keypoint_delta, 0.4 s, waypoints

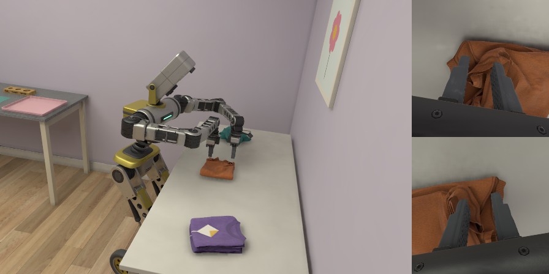R 104 896 1739, 2 100 10, 19 -10 98, 27. L 236 892 1722, -3 98 -17, -19 -18 -97, 27. Base. Camera 1735, 3 41 91, 100 -8 0

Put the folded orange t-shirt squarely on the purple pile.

R499483498500500506502498505 L501486501500498497500499497 B500500500
